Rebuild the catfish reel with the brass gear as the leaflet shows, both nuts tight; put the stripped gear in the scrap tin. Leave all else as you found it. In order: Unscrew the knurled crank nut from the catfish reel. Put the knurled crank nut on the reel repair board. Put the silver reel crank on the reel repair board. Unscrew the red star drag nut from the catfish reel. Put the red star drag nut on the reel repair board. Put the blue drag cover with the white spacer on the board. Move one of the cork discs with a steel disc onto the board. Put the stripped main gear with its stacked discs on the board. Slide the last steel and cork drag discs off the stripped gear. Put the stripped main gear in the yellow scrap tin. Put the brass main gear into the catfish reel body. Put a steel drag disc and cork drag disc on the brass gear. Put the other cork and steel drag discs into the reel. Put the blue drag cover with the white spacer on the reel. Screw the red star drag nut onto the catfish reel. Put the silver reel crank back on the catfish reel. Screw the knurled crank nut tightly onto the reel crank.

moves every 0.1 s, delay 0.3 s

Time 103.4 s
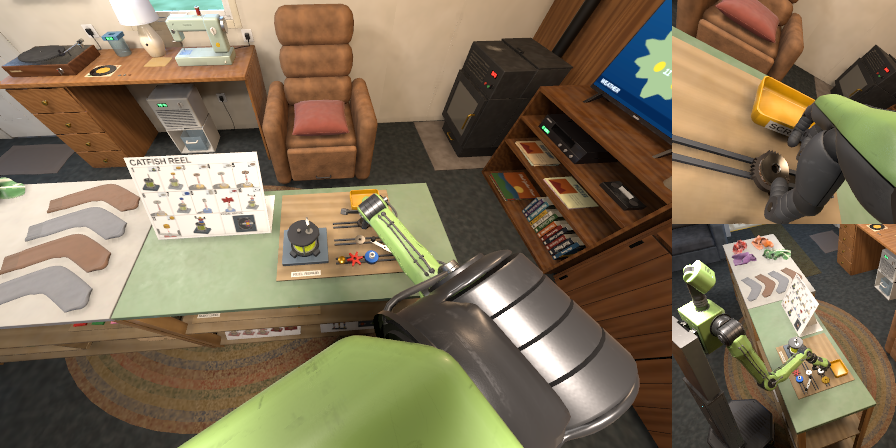C556 R531677375500600500521500598026t516518607i516575608m506544574r490540566e561626285 E469556

R500511500500498500500t500504500i500495500
R500506500t500505500
R500503500i500495500
Ri501495500
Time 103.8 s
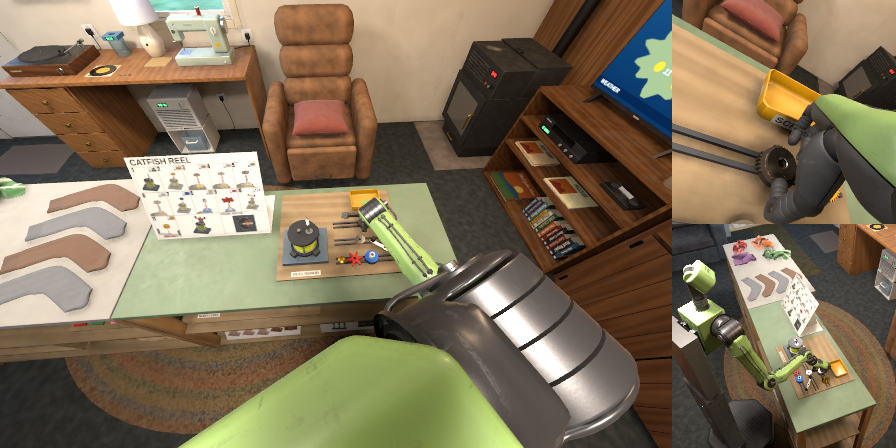C556 R531682375500600500518500598027t516518607i516577608m506544574r490540566e560626285 E469556

hold
Rt500498499i500499499
Rt500501499i500497498m500500498r500500498
Rt501504499i501495498m500500497r500500497
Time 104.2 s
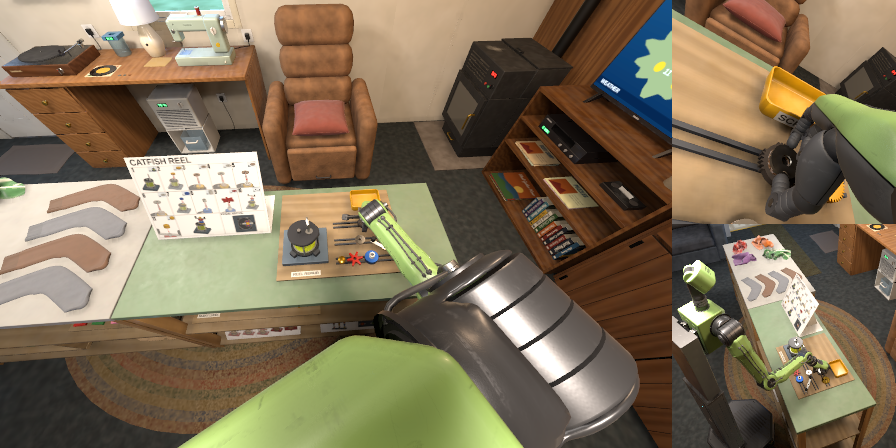C556 R531683375500600500518500598020t516522607i517570608m506544574r490540566e560626285 E469556

Rm500500497
Rt501506499i501494499m500500497r500500497
Rt501506498m500500497r500500497
Rt500507498m500500497
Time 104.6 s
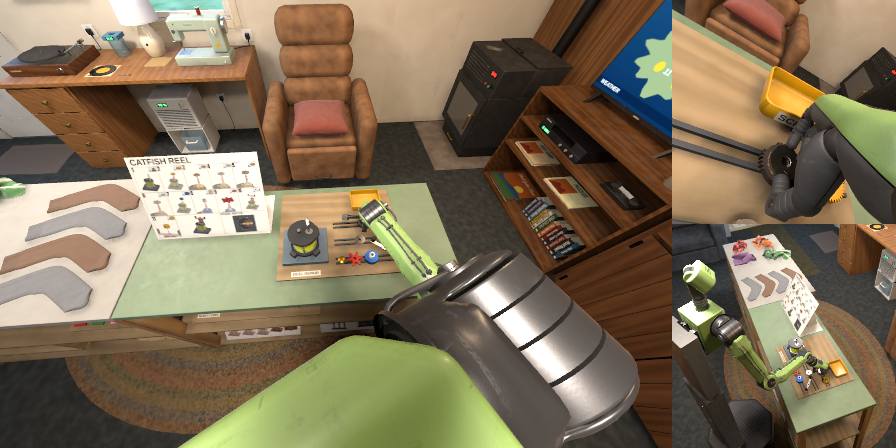C556 R531683375500600500518500598019t516522606i517569607m506544572r490540564e560626285 E469556

Rt500506498i501493498m500500497r500500497
R500500500m500500497
R500499500m500500497r500501497
R500497500
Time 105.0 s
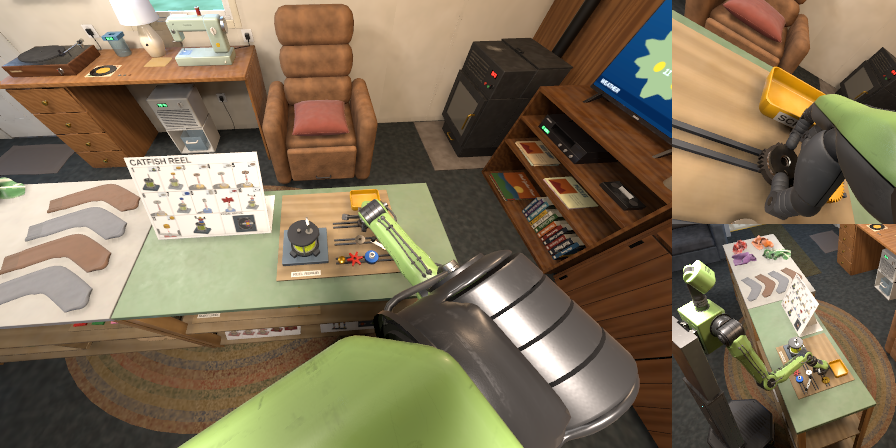C556 R531683375500600500518500598019t517523607i517569608m506544568r490540561e560626285 E469556

R500492500500501500500m500500497r500501498
R499488499500502500500
R499492499
R500497500m500501499r500501499
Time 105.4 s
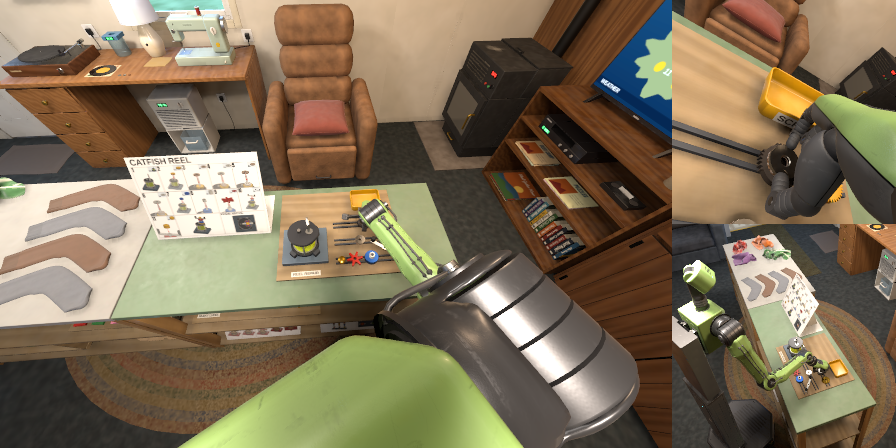C556 R531682375500600500518500598018t517523607i517569608m506544565r490541558e560626285 E469556

hold
hold
hold
hold
R490500500500497500500
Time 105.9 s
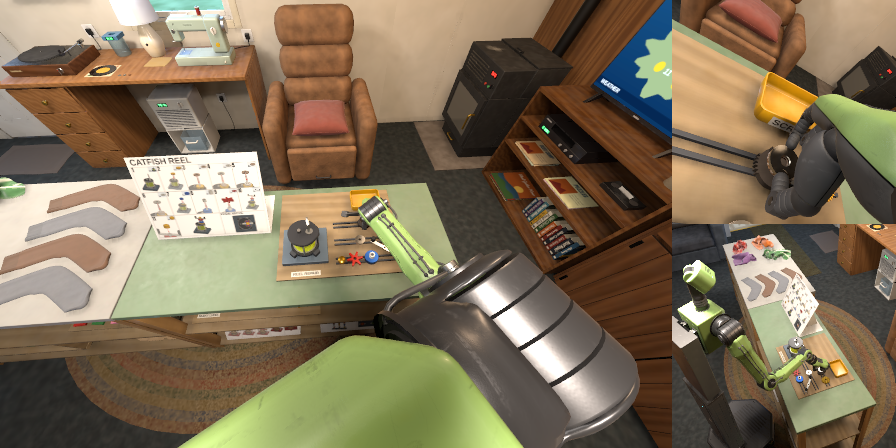C556 R531680375500600500520500598019t517523607i517569608m506545563r490542556e561626285 E469556

R481500499500493500500
R476501499500491500500
R475502499500491500500
R475505499500491501500
R476507499500491501500
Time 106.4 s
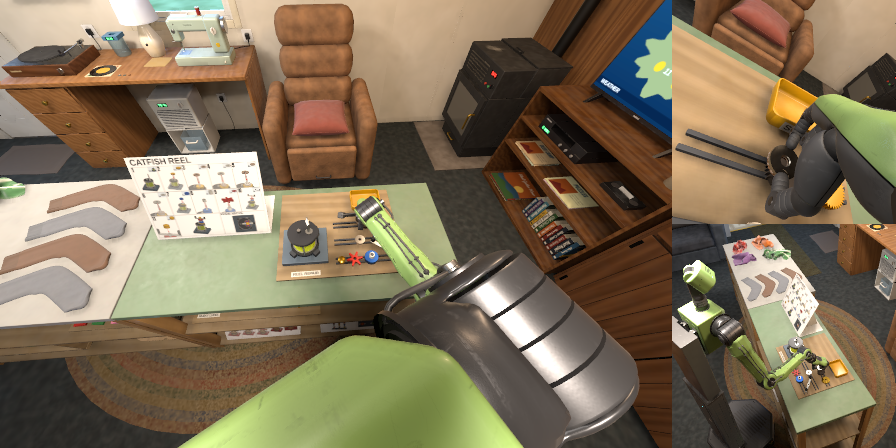C556 R526680375500600500513500599019t517523607i517569608m506545563r490542556e558627285 E469556

R482511499500493500500
R490514499500495500500
R496510499
hold
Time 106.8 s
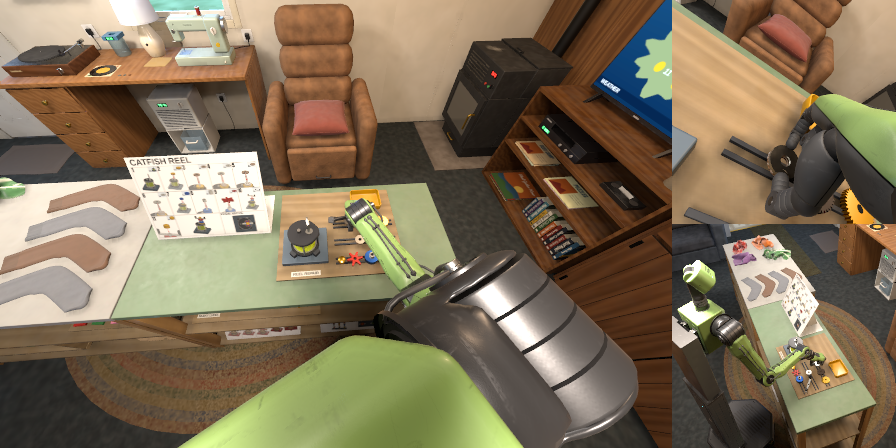C556 R515682375500600500500500600019t517523607i517569608m506545563r490542556e551629285 E469556

hold
hold
hold
hold
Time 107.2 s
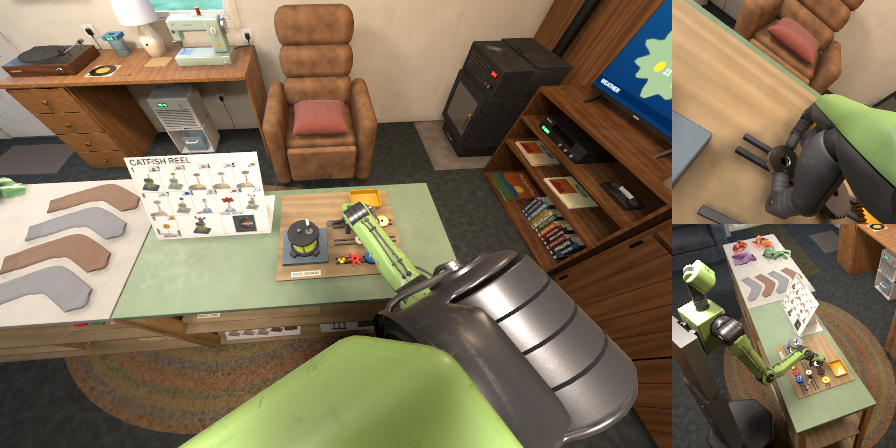C556 R514686375500600500496500600019t517523607i517569608m506545563r490542556e548629285 E469556

R499500500
hold
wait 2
Rt500503499i500496499
R500501499t501500500i500499500
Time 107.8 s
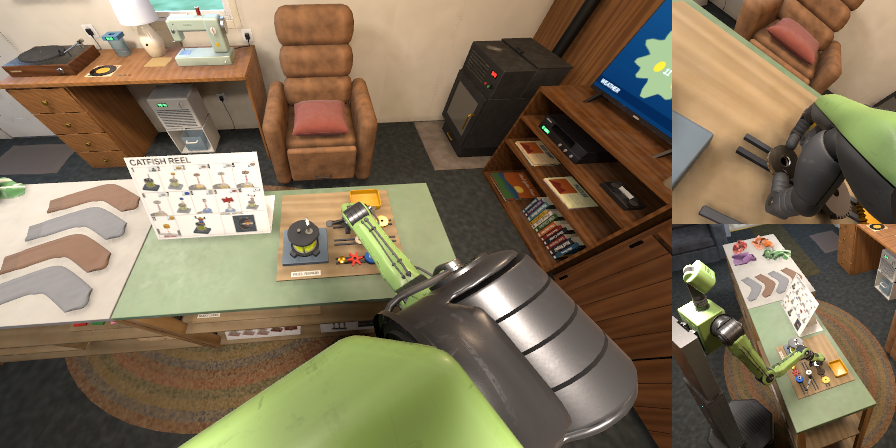C556 R513686375500600500496500600019t517523607i517569608m506545563r490542556e548629285 E469556

Rt500498500i500502500
Rt499497500i500503500
R500501500t499496500i500504500
R500499500t499495500i499506499m500499503r500499502
R500491500t500497500i499504499m500499507r500499505
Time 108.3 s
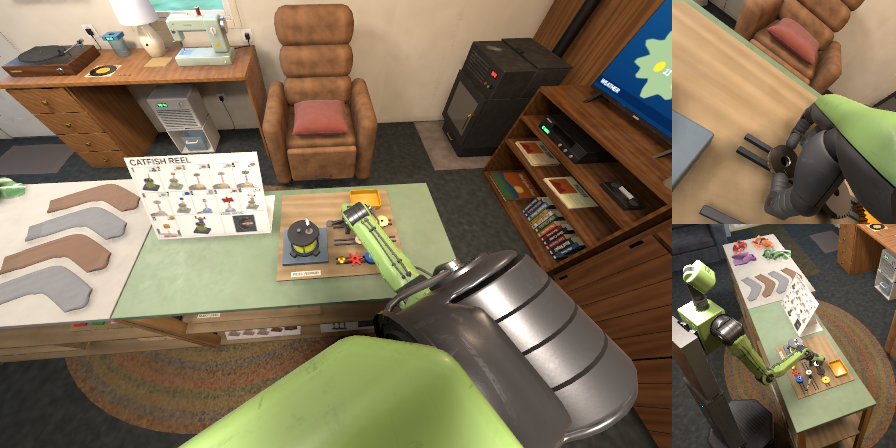C556 R513686375500600500496500600021t517522607i517571608m506545563r490542556e548629285 E469556

R501483500500502500500m500499508r500499506
R507476500500505500500m500500506r500499506
R514473501500508500500m500500505r500499505
R524477502500512500500
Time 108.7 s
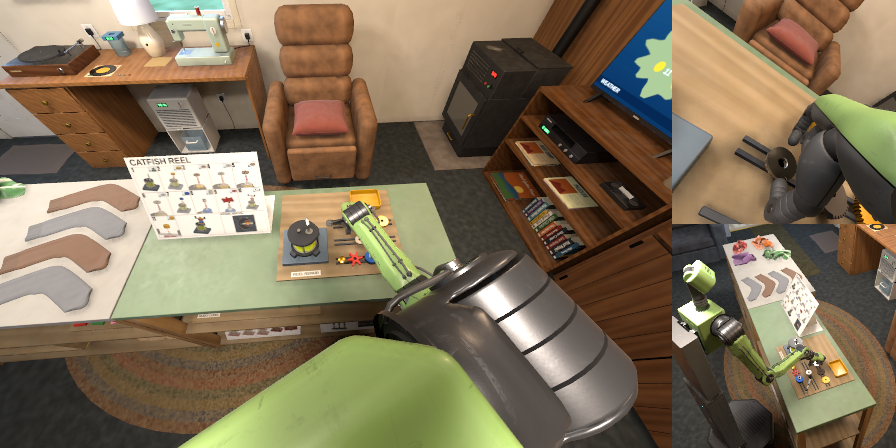C556 R513683375500600500497500600028t516517607i516576608m506544567r490541559e549629285 E469556

R530484501500514500500r500500502
R530491501500513500500m500500501
R525496501500511500500
R515499501
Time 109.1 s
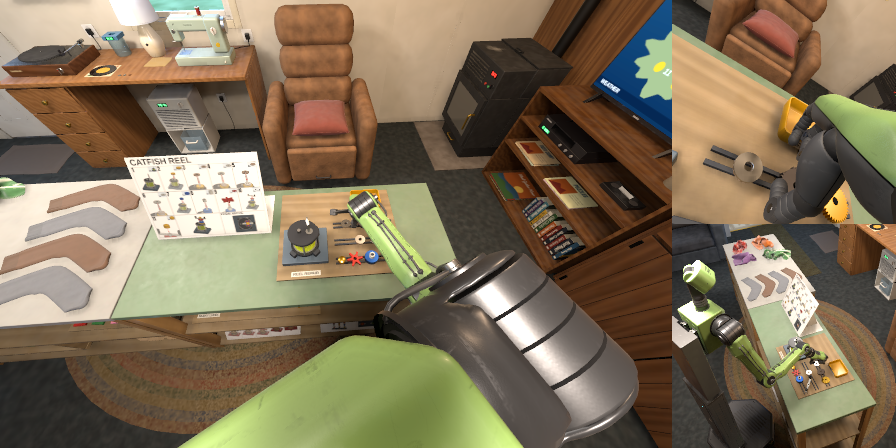C556 R521673375500600500512500599028t516517607i516576607m506543573r490540565e555627286 E469556

R505500501500502499500
hold
hold
R500500499500500500500
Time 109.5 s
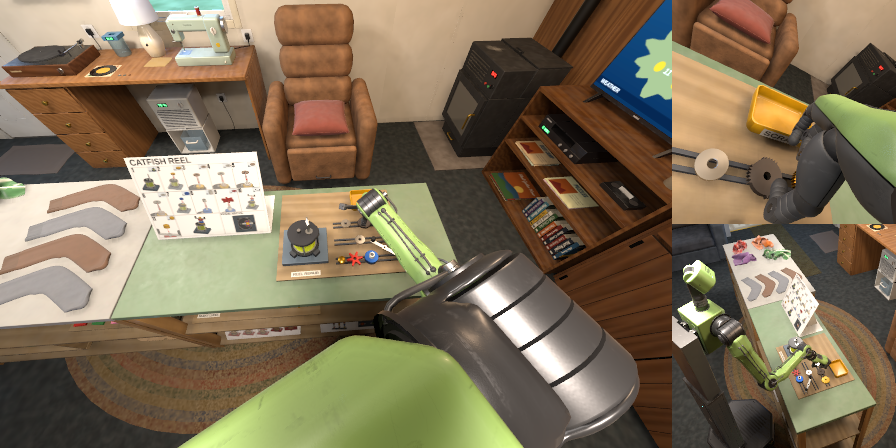C556 R530672375500600500524500597028t516517607i516576607m506543574r490540566e561625286 E469556

Rt501498504i500503506m500500505
Rt502491512i501512514m499505522
Rt501481516i503522516m499528543
Rt499475512i505523510m500552544
Rt499481505i506512504m501555527
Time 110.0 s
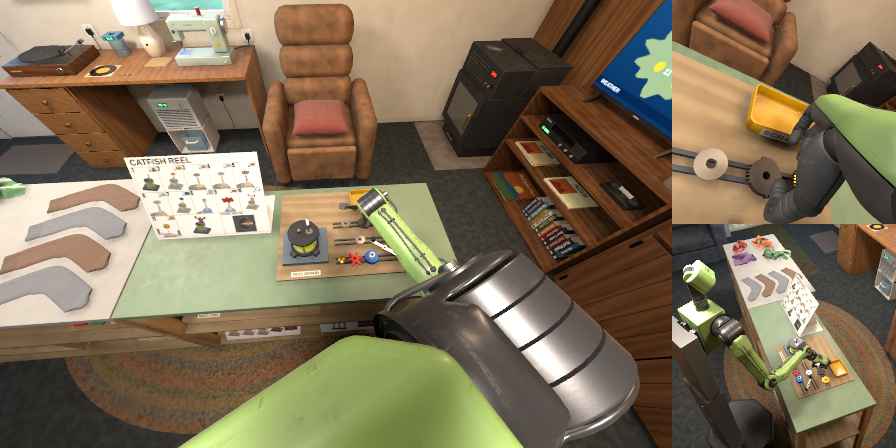C556 R530672375500600500525500597028t516517608i516577609m506543575r490540566e561625286 E469556

Rt498489500i505506500m501535507
Rm501517500
hold
hold
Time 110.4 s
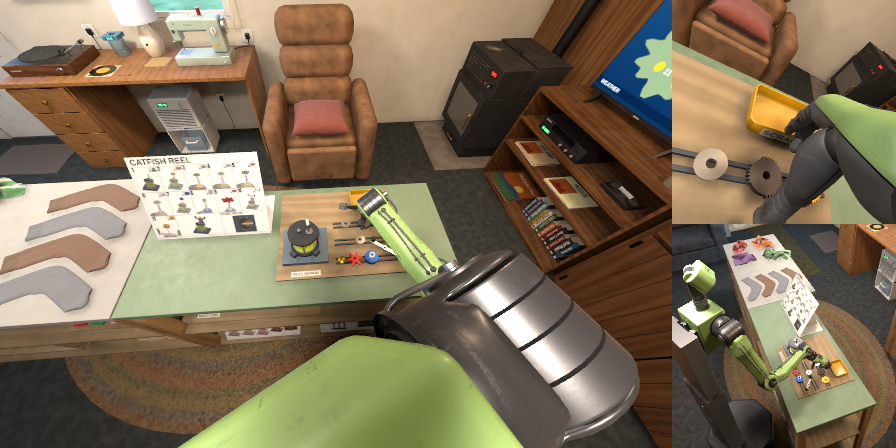C556 R530672375500600500525500597090t517491624i521604625m505590626r490540566e561625286 E469556

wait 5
R500501500t499511501i500495500m500494499
R500502501500499500500t499517501i500488500m500488499
R500503501m500488500
R500503500500499500500t500512500m500487500
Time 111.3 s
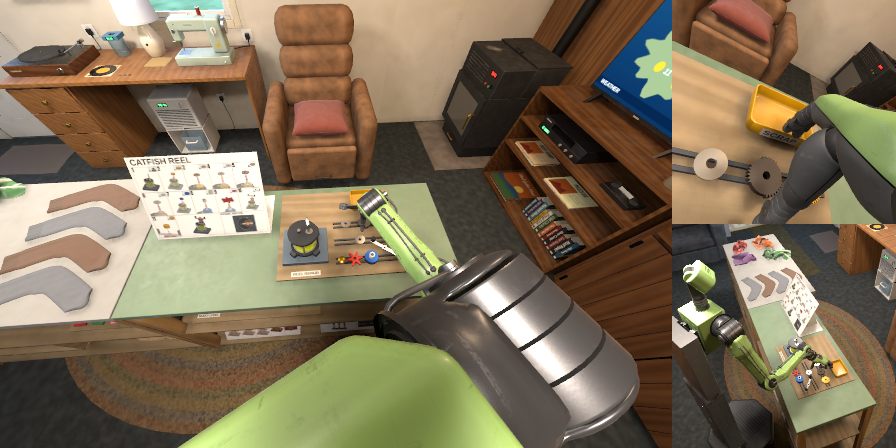C556 R530672375500600500525500597096t516488623i523604625m506606626r490540566e561625286 E469556

R500503500i500492499m500487500
R500504500t500507500i500498500m500498500
R500503500t501511500i500495501m500498500r500500498
R500503500500499500500t500501500i500499500r500500501
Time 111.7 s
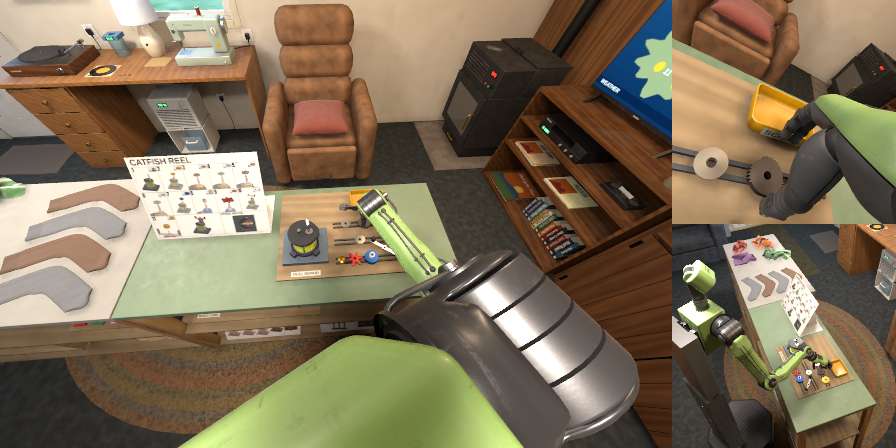C556 R530673375500600500523500597072t515505624i523592625m506593625r490540566e561625286 E469556

R500503500t500502500i500496500m500495500r500500499
R500504500t500495500r500500501
R500509500500498500500t500497500
R500513500500497500500
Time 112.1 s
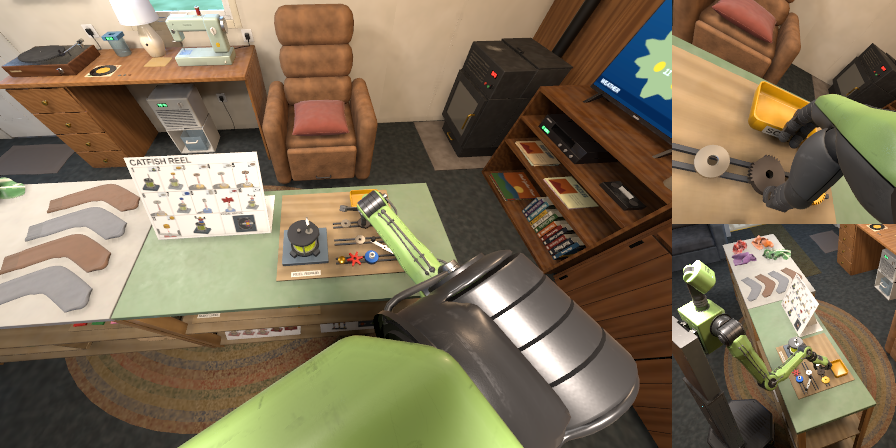C556 R530674375500600500523500597057t515515624i523586626m506587625r490540565e561625286 E469556

R500514500500497500500
R500512500500498500500t500504500i500496500m500496500
R500507499t500505500i500495500m500495500
R500503500t500505500i500495500m500495500
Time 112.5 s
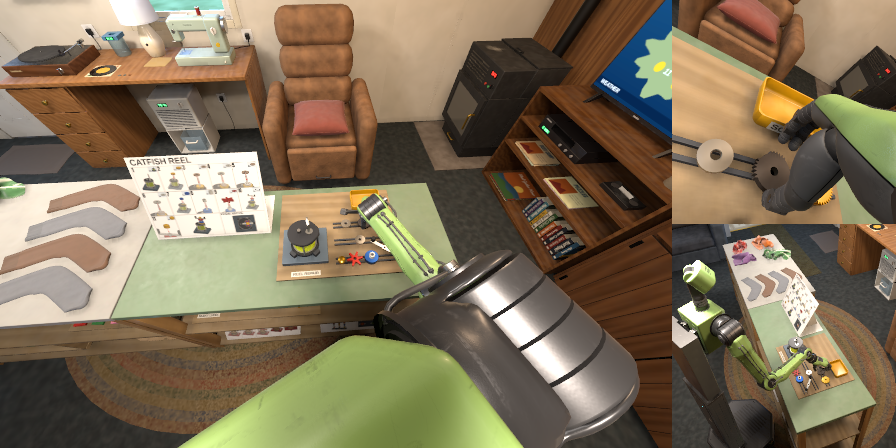C556 R530678375500600500520500598058t515511624i523584625m506583625r490540566e560626285 E469556

Rt500504500i500495500m500495500
Rt500499500i500495500m500495500
Ri500495500m500499500
Rt500502500i500499500
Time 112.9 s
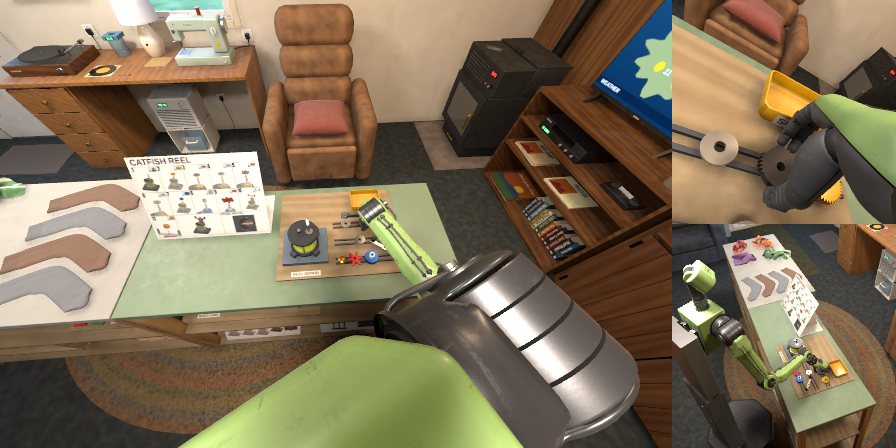C556 R530682375500600500518500598050t515514624i523579625m506579625r490540566e560626285 E469556

Rt500508499m500498499r500500499
Rt501513499i500498500m500495499r500500497
Rt501513499i500495499
Ri500493499m500493499r500500497
Rr500500497
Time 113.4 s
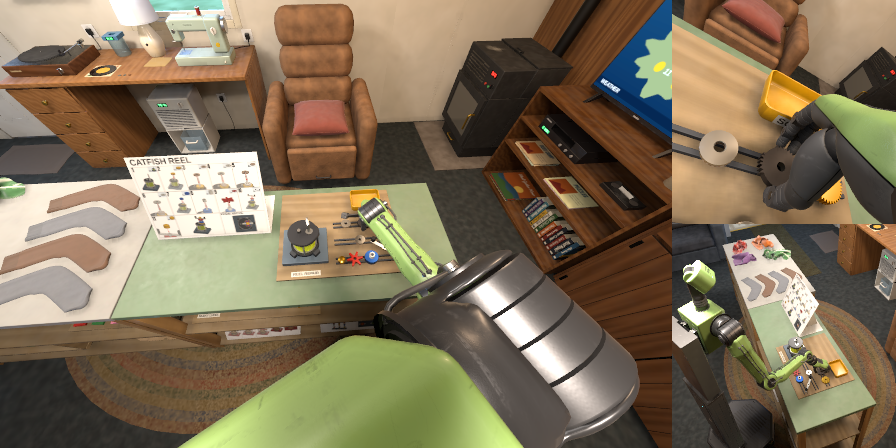C556 R530682375500600500518500598047t515515624i523577626m506577625r490540565e560626285 E469556

Rt500512498
Rr500500497
R500498499
R500496500500501500500i499494499r500501497
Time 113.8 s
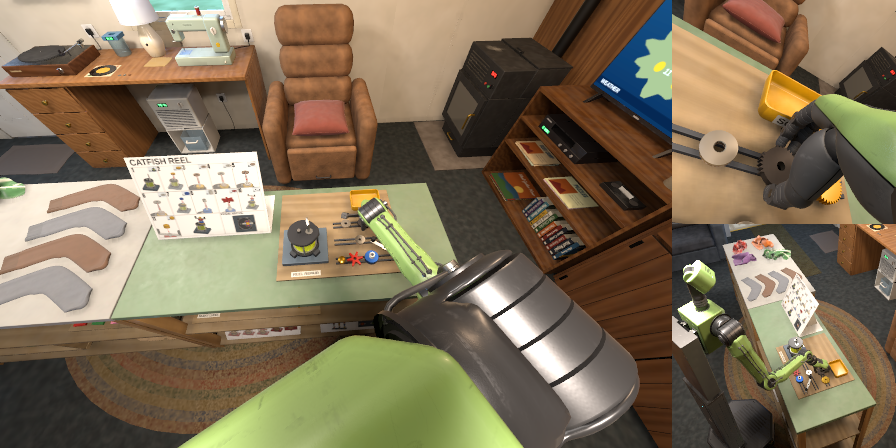C556 R530682375500600500518500598045t515516625i524576625m506576625r490540561e560626285 E469556

R500488501499504501500
R500480502499509502500
R501476509498513502500t501512498m500493498r500501498
R502477518497515503500
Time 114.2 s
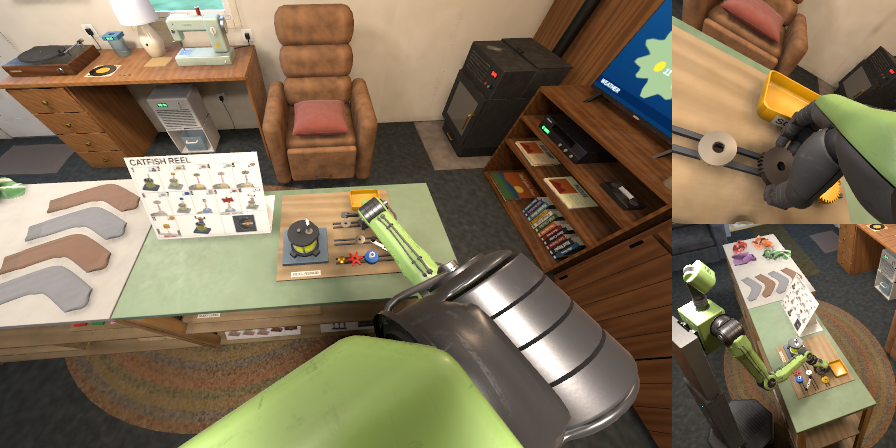C556 R530681375500600499520501598045t515516624i524576625m506576626r490541558e560626285 E469556

R503483528497516503500
R504489535497516504500
R505496542498515505500
R506503544498514505500
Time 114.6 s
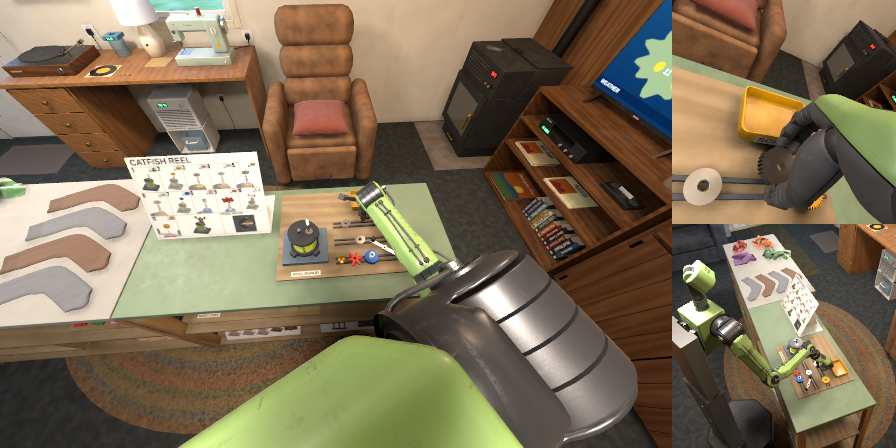C556 R531671381495600497539505592045t515516624i524575625m506576625r490542556e558624291 E469556

R506513536498510505500
R505521524499506504500
R504523511499503503500
R503519502500502502500
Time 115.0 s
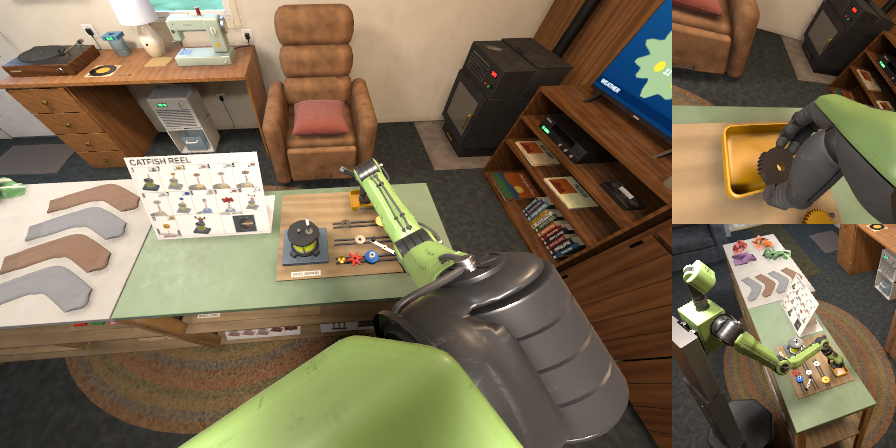C556 R533671399487599495558512581045t515516624i524575625m506576625r490542556e548617308 E469556

R501510499
R501503499
hold
hold
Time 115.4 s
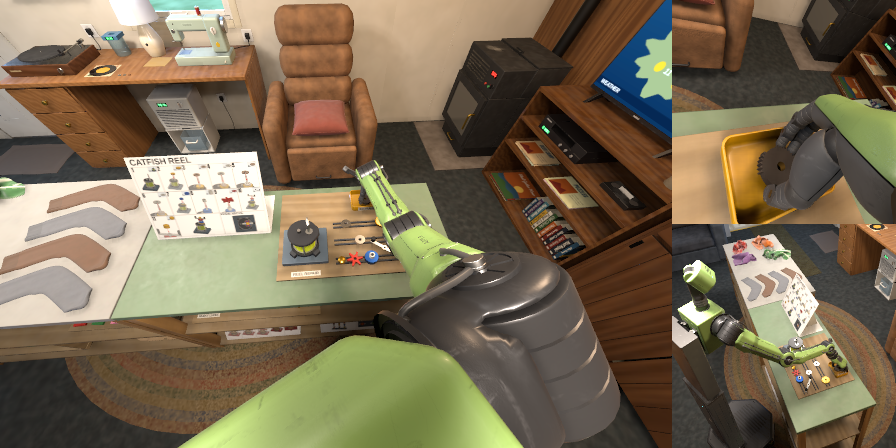C556 R534681403482598494561516578045t515516624i524575625m506576625r490542556e542611316 E469556

hold
R500500500500500500500t501509499i499496500m500495499r500501500
Rt500503500i500499500m500498500r500501500
R499500500t500499500i500501500m500501500r500499500
Rt500498500i500502500m500502500r500499500
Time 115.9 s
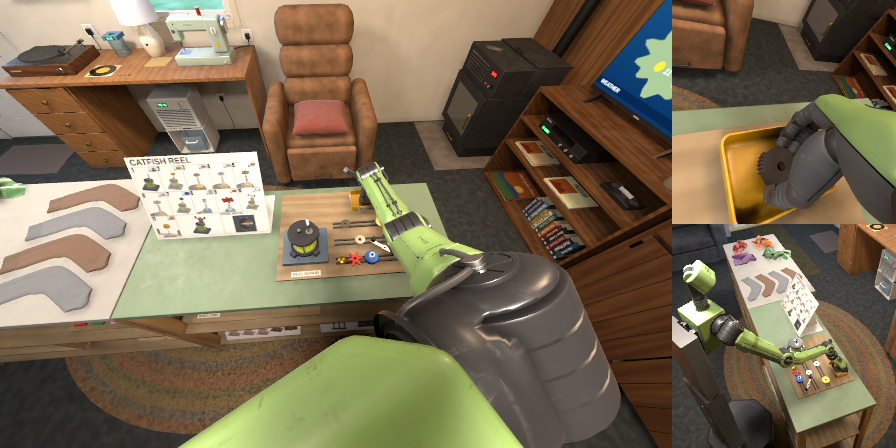C556 R534681403482598494561516578045t515516624i524575625m506576625r490542556e542611315 E469556

Rt500497500i500504500m500504500
Ri500504500m500504500
R500495500500501500500i500504500
R500489500500502500500t500498500i501506500m500505500r500500501
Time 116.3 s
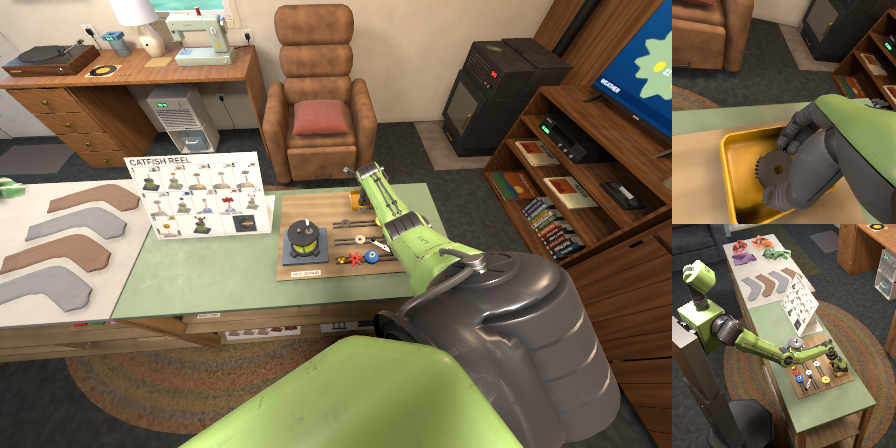C556 R534681403482598494561516578048t516514624i523576626m506577625r490542556e542611316 E469556

R500483500500500499500t500498500i501506500r500499505
R500481498501498498500i500504500m500502500
R505482489501498496500i500501500r500499505
R511484477501500495500i500499500r500499506
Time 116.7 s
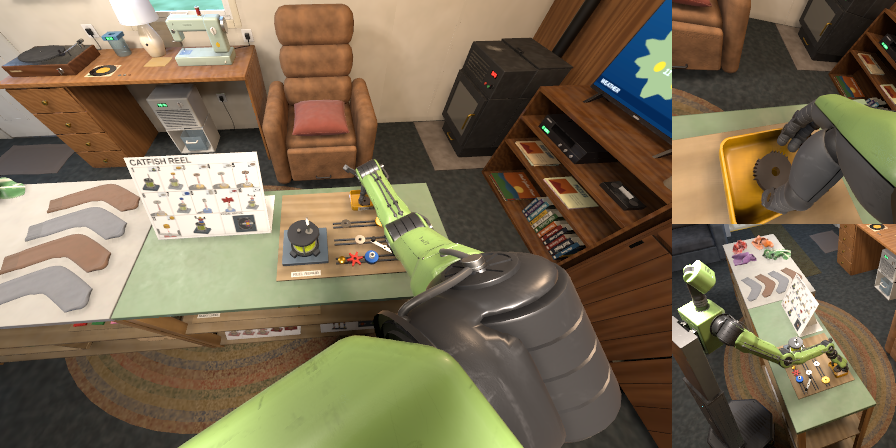C556 R534678403482598495562515577056t515511624i524582626m506582625r490542556e542611315 E469556

R516488467502499495500i500499500
R519494462502498494500
R519500462502496494500
R517504465501494495500
